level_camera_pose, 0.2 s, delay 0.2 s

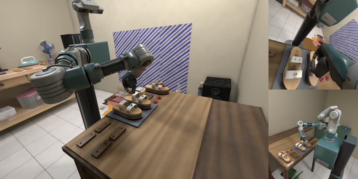R -47 272 597, 0 100 5, -55 -4 84, 2, tips 18 33 106, 18 57 107, 6 44 68, -10 41 60, -22 40 54. Base. Camera 390, -3 39 92, 100 9 0
R488568399500600505445496584002t500500500i500500500m500500500r500500500l500500500 B500500500

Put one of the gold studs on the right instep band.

R479572387498600504435495576000i500498499m500500501l500500501
